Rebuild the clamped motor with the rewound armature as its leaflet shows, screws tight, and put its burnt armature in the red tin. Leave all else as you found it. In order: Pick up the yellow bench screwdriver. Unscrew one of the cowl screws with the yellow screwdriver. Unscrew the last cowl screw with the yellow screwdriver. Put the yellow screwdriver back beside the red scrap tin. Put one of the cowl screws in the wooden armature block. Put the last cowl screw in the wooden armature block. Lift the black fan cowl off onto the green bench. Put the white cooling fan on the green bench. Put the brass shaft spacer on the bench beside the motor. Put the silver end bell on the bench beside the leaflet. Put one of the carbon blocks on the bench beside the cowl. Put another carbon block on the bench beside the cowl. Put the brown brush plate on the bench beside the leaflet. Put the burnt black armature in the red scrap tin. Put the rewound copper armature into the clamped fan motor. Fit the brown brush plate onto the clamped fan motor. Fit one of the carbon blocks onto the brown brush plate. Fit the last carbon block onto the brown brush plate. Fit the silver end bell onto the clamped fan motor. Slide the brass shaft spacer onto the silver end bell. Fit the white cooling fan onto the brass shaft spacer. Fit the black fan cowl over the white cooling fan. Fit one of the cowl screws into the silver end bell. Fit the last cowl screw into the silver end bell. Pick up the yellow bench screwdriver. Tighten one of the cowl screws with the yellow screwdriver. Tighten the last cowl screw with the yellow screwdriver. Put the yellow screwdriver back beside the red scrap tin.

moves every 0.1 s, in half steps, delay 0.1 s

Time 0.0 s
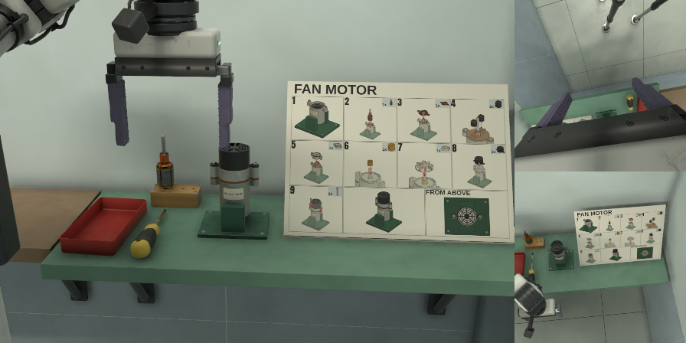C519 R475545408501600500400501506110e414508472

hold
R494512513
R485530535
R479550556e432526515
R471562572500500500497e411524511
R468568578e409542511
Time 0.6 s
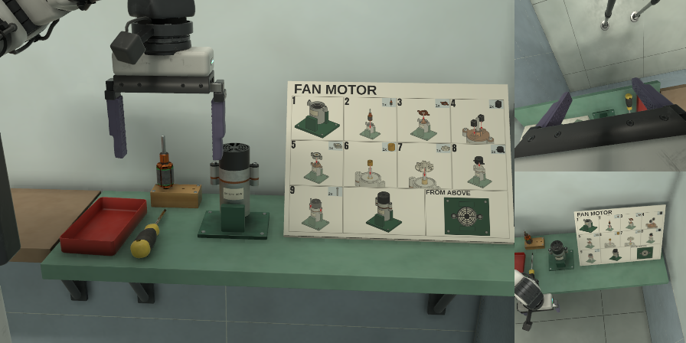C519 R471555419501600500400501506110e401513474

R468570578500500500476
R469570580
R469570580500502500460
R469568580500502500468
R469568580500502500467
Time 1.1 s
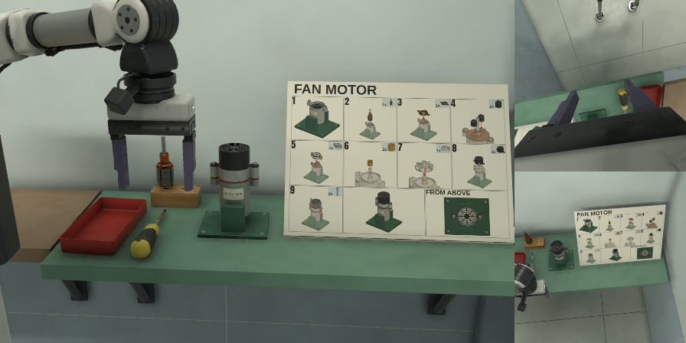C519 R463574441501600499400501507068e380530475

R469570580
R469570580
R469570580502502502500
R468570578
R473560569
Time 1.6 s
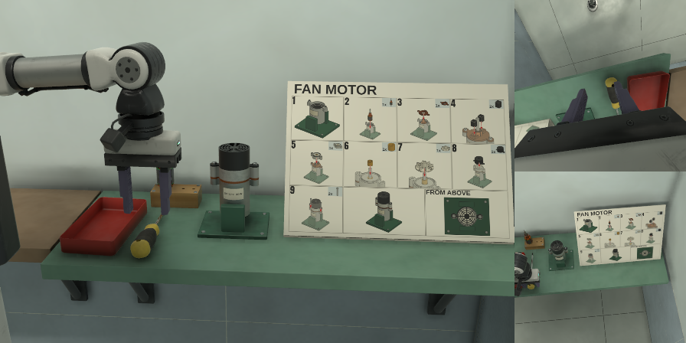C519 R454593462500600499400500508050e365542470

R479546556
R487528535
R496512513500502500500
hold
R500498500
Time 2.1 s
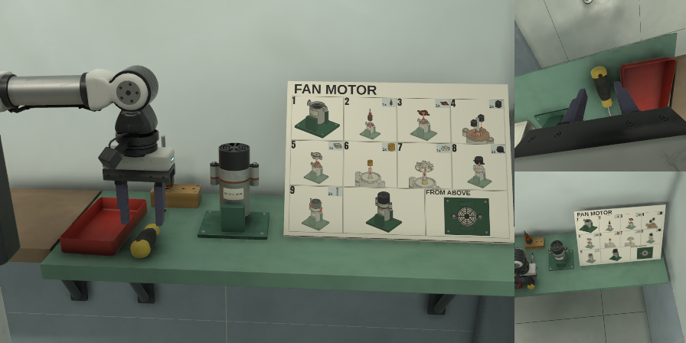C519 R451600470500600499400500509050e361545468

hold
R500500500
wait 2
R500500500504500499500
R500506500520498499500
R498512502538498498497e498494498
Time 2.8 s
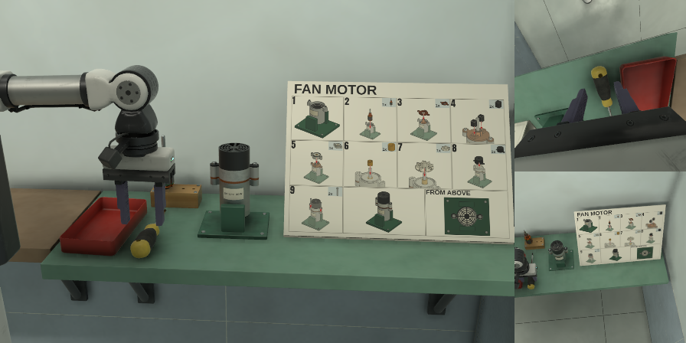C519 R451600470500600502400500509050e361544468

R499516504548498496500
R499516504552498495500
R498516502556498497500
R498518502556498497500
R501528506552500495500
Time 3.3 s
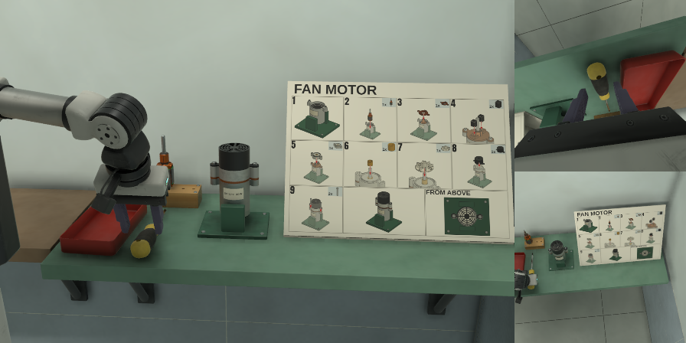C519 R451605471502588548400499506047e365541470

R501536508544500497500
R501534504530500497500e554482521
R500524502516500499460
R500512502506500499460e524482508
R500504500500500500467
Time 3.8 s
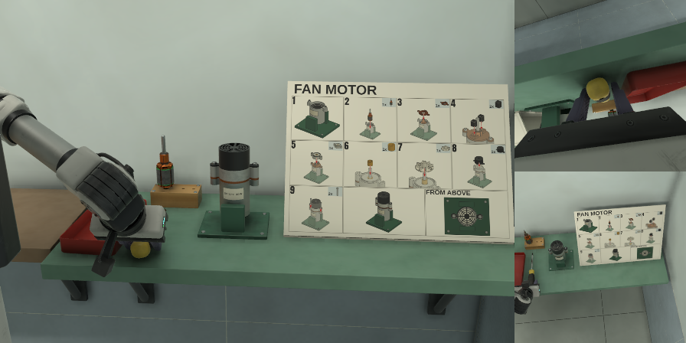C519 R451612472505570571400500506033e376539474

hold
hold
hold
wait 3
R500486502490500502500
R500464502480500501500
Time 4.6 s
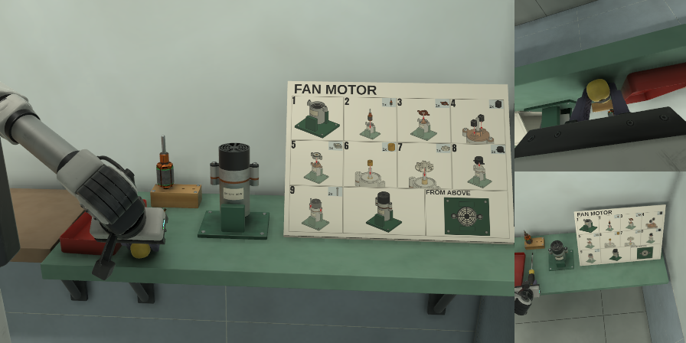C519 R451611472504572569400500506032e375537474

R498442502468498501500
R498430502458500503500e443454473
R501424504450500502500e443464471
R501420508444500503500e453472475
R502420512438500502500e475488484
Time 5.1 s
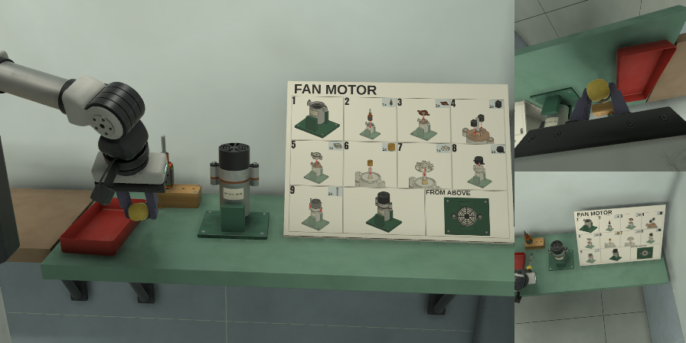C519 R451593473501594535400499506032e361527468

R502420514436500503500e491496495
R503428516436500503500e515506508
R505436517436500503500
R503450520436500504500
R502462522440500504500e546490519
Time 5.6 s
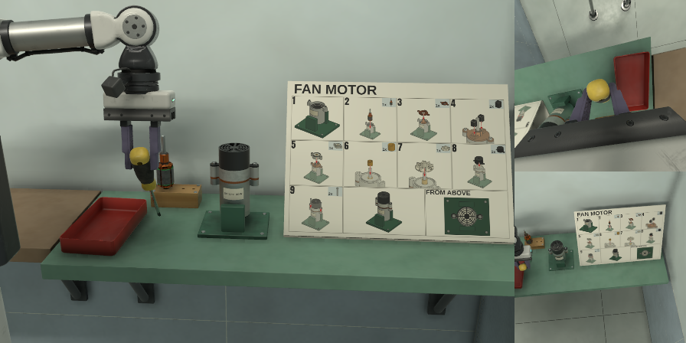C519 R452576477499598481400500506032e363528468

R502478522444500503500e543470513
R499488520450500504500e545474513
R501500516460500503500e540486512
R500508514470498501500e534492511
R499510508480500501500e523494506
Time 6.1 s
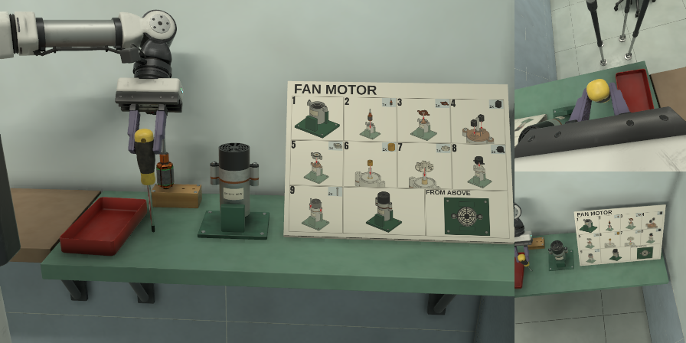C519 R452572482496577437400500506032e376524473

R501510504490500502500e515496504
R500506502496500501500e506498501
hold
hold
hold
R500506498500500502509
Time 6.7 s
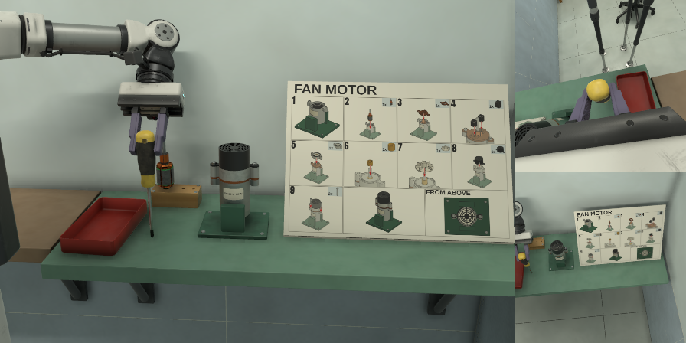C519 R452573483496574433400500506032e378523473

R500504498
R500504498502500500500
R500506498504500499500
R500506500508500501500
R500508502512500500500
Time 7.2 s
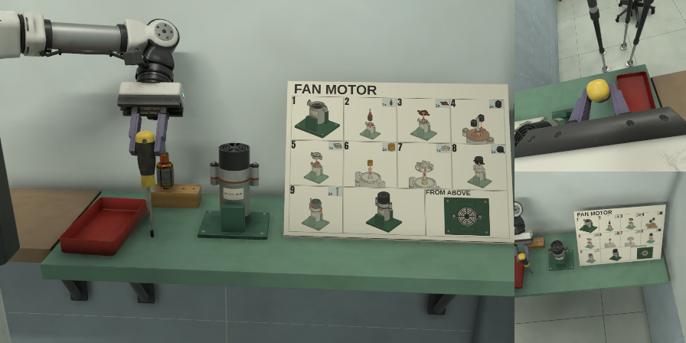C519 R452573483496576435400500506033e378522473

R498508502520500499509
R498510502530500499500
R498510502538500500500
R498508502544500499500
R498508502546500498500e467452473
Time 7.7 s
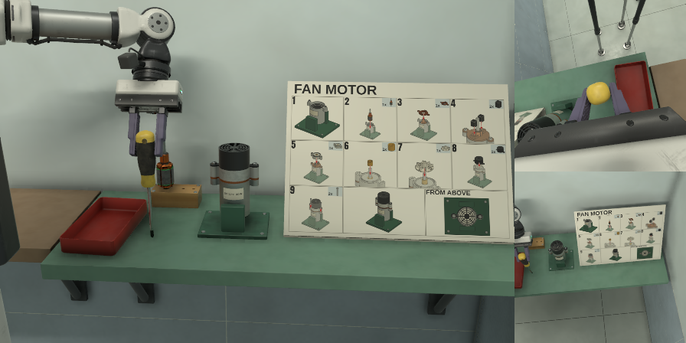C519 R452574483498591458400500506033e372515469

R498508502546500498500e472468478
R499506504544500499500e469488483
R499506504540500497500
R501504504532500499500e478498489
R500504502524500500500e486514498
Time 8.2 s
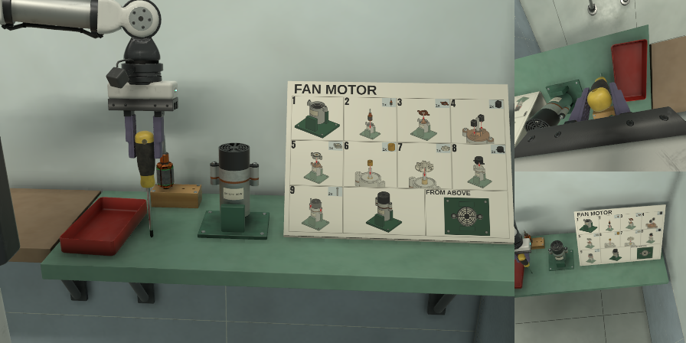C519 R452575484500600494400500506034e364510465

R500504502514500500500
hold
hold
hold
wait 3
R500476500500504500490
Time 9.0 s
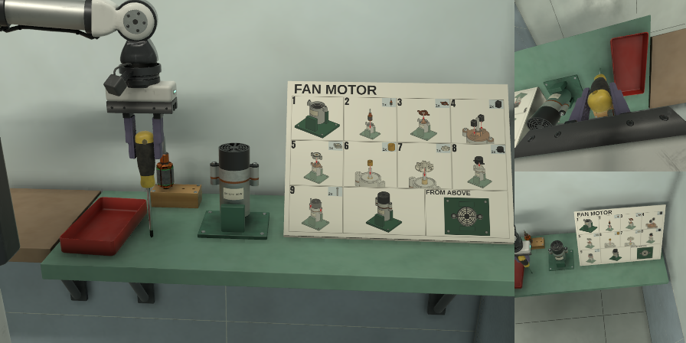C519 R452575484500600500400500506033e363511465

R500446502500512500500
R505418503500530500500
R511402502500548500500
R523398504500556500500
R534400509500558500500
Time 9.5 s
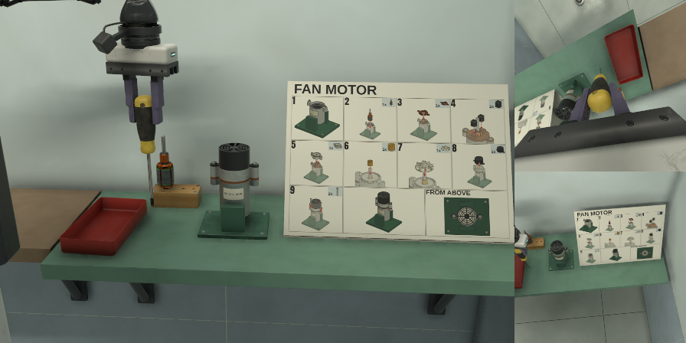C519 R454554485501600500407501537033e366505464

R547408513500558502500
R561416514500556500500
R576432518500552500500
R587446522502544500500
R595462525502526500500
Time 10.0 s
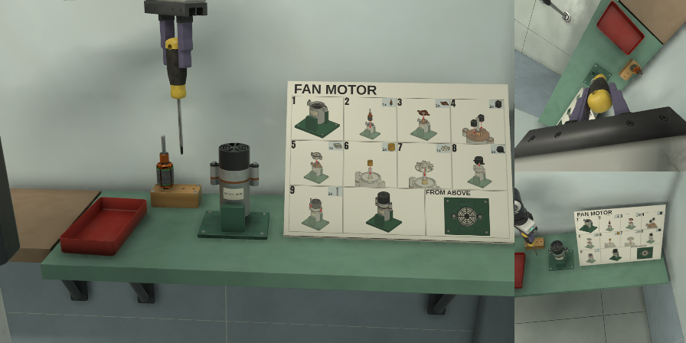C519 R472533489500600500436500577033e388501468

R600476526
R602490526
R597500524
R576510520
R551518514
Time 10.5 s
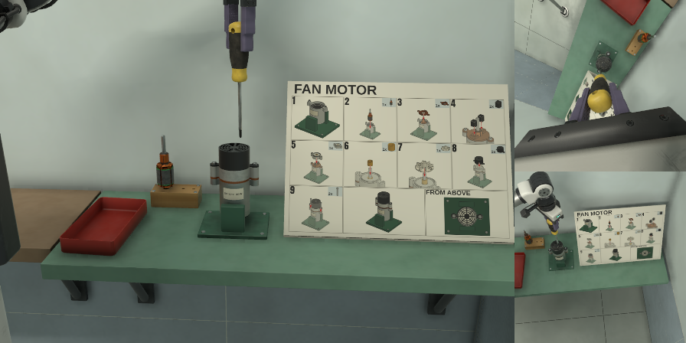C519 R497530495500600499440500580033e415501468

R526516508
R509508503502500500500
hold
hold
hold
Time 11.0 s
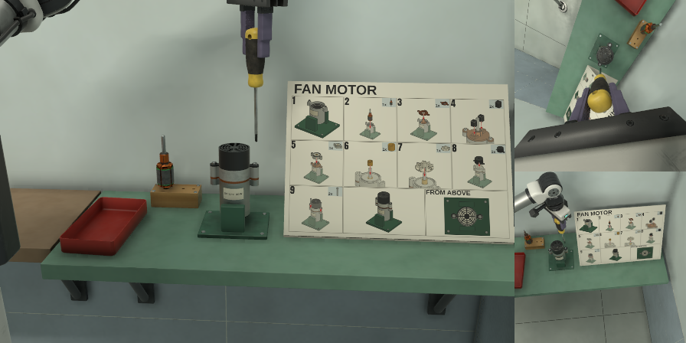C519 R500532496500600500439500580033e418502468

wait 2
R498518498
R497536494
R497544496
R500540498
R500532498
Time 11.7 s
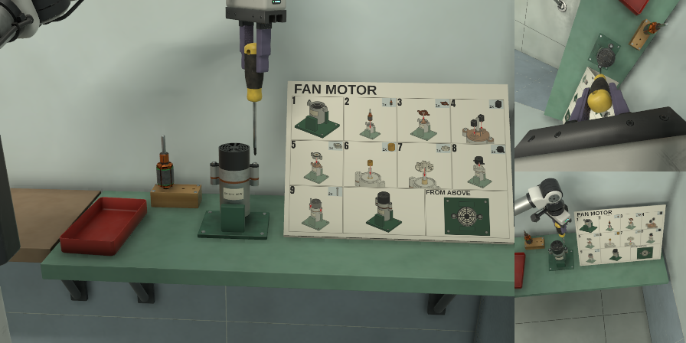C519 R500541495500600500439500580033e416505470

R500520500498492498500
R500510500500452500500
R502508500500408500500e497482492
R502508500500388500500
R502508502500384500500
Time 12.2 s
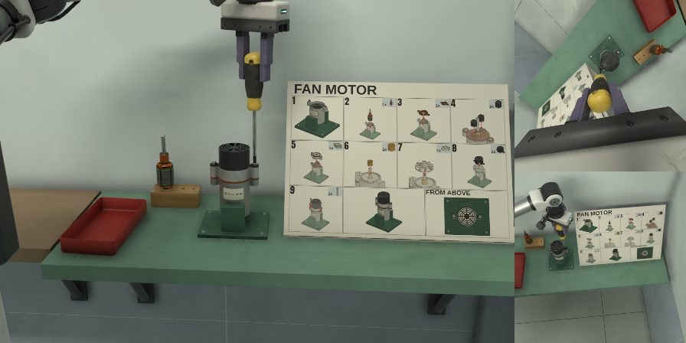C519 R500543495500600500407500536033e415503470

R502506502500382500500
R502506502500382500500
R502506502500382500500e500500500
R500506502500382500500
R500506502500384500500
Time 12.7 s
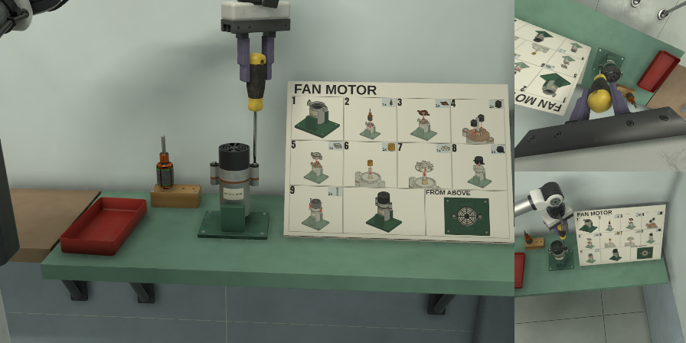C519 R500543495500600500425500434033e415500468

R500506502500384500500e502504502
R500506502500382502500
R500506502500382502500e504500499
R500506502500384502500e503508504
R498506502500384500500
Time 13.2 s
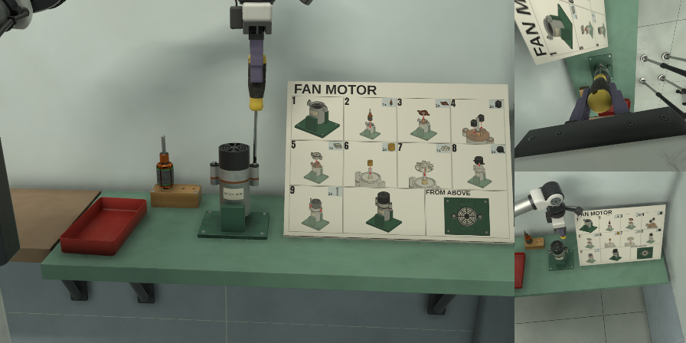C519 R501543495500600501523501403033e416500468

R498506502500382500500e500500500
R498506502500382500500e500506502
R498506502500384502500
R498506502498384500500e500504502
R498506500500382500500e499506504
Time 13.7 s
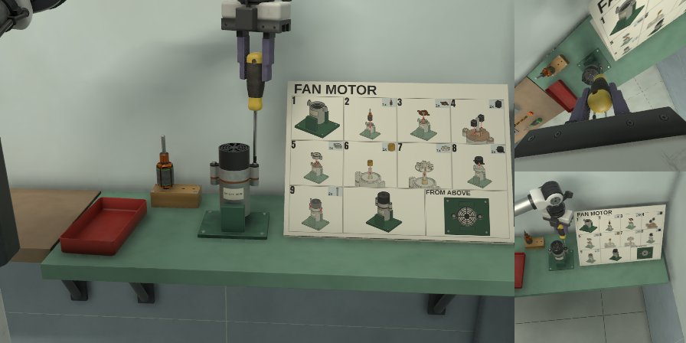C519 R500543496500600500597500475033e415500468

R498506500500382500500
R498506500498382500500e498504502
R498506498498382502500
R500506498500384502500e498502500
R500506498500392500500e499510506
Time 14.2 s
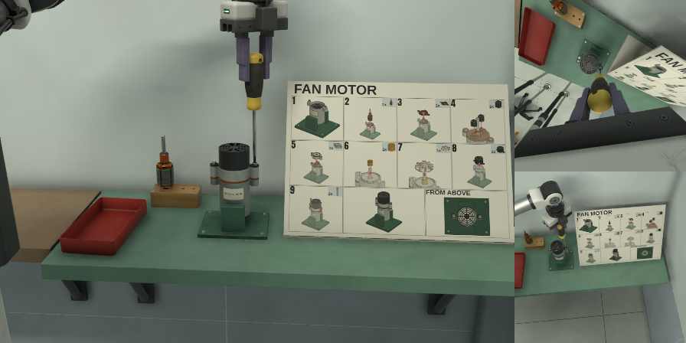C519 R500543495500600500567500574033e415500468

R500506500498430500500
R500506500498474500500
hold
hold
R502494500498550500500
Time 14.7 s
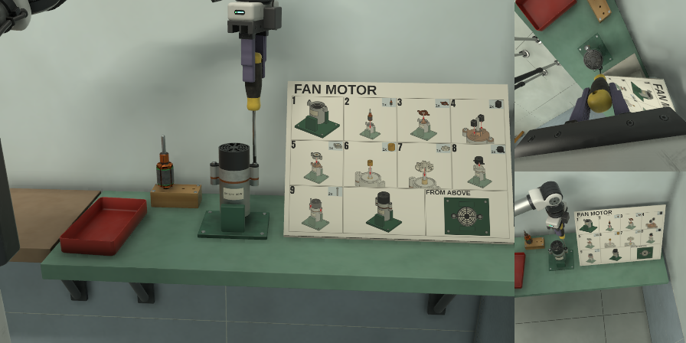C519 R500543495500600500542500591033e414500468

R502484502498600500500
R502484500500620500500
R502492500500620500500
R500502500500620500500
R502506502500620500500
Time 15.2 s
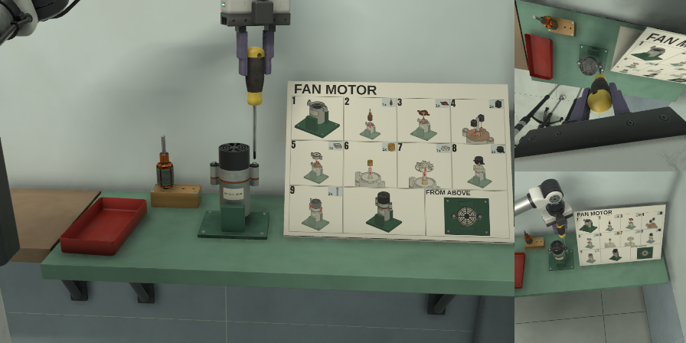C519 R500541496500600500599500511033e416504470

R502504500500620500500
R502502500500620500500
R502500500500620500500
R502500498500620500500
R502500498498622500500
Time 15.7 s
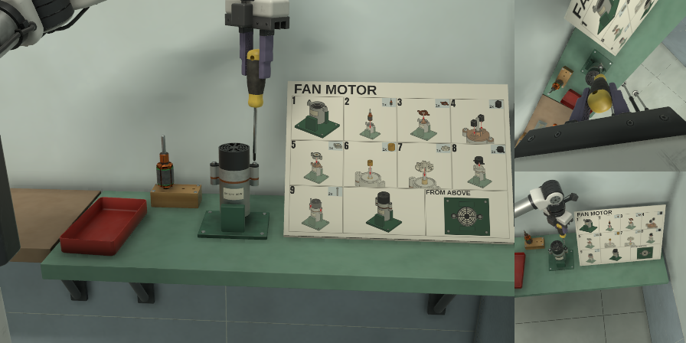C519 R500541496500600500563501422033e417508471

R500498498498622500500
R500500498500620500500
R500500498500620500500e498500500
R500500498500620500500
R500498498498620500500
